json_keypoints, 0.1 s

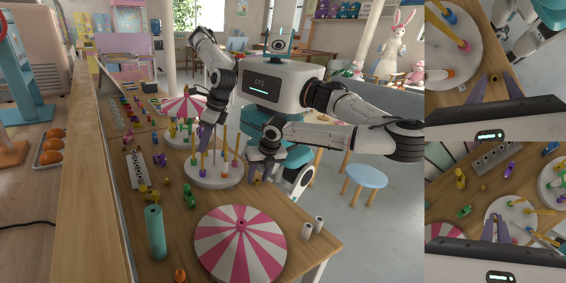R 447 34 149, 15 -21 -96, -81 -59 0, 11. L 283 168 21, -12 -25 -96, -89 45 0, 47. Base. Camera 826 596 549, -53 -70 -48, -81 59 2
{"right": {"points": [428.4, 60.1, 265.1, 459.0, 43.3, 149.3, 434.3, 25.4, 149.4]}, "left": {"points": [297.4, 197.1, 136.1, 252.4, 182.6, 20.8, 312.8, 152.5, 20.8]}, "base": [0.0, 0.0, 0.000]}

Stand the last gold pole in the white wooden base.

{"right": {"points": [428.9, 59.8, 263.4, 455.0, 40.1, 147.6, 438.9, 28.3, 147.6]}, "left": {"points": [301.9, 199.5, 136.1, 256.9, 184.9, 20.8, 317.3, 154.7, 20.8]}}
